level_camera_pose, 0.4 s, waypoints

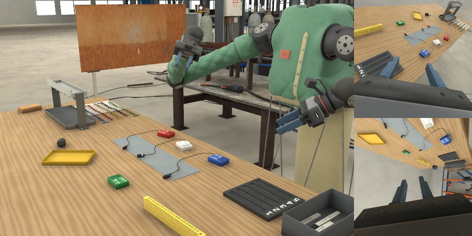R 16 208 1399, -27 50 -82, 94 32 -11, 32. L 307 336 998, -81 53 24, 26 -3 97, 70. Camera 1369, -1 29 96, 100 2 0
R504552600473550418594532489032 L577584499419553524526497597070

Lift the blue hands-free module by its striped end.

R506564585488554417580555525032 L564597509431563536547501588070
